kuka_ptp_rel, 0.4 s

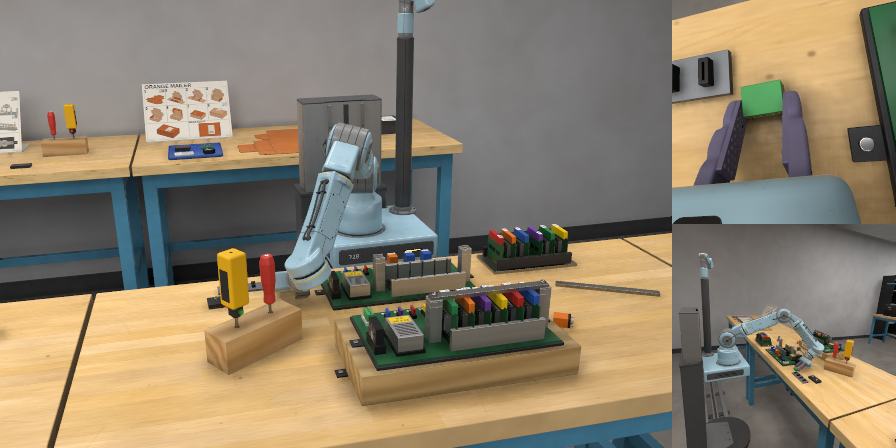R joints 17 61 -15 79 -48 110 -61, 457 -268 14, -81 -2 -58, -1 100 -1, 31. Torso joints 519. Base. Camera 1901 -507 686, -92 22 -33, 24 97 -2

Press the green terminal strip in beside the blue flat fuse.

PTP_REL {A1 -0.47, A2 -7.74, A3 2.47, A4 9.22, A5 3.17, A6 -14.82, A7 4.27}
GRIP(0.0)
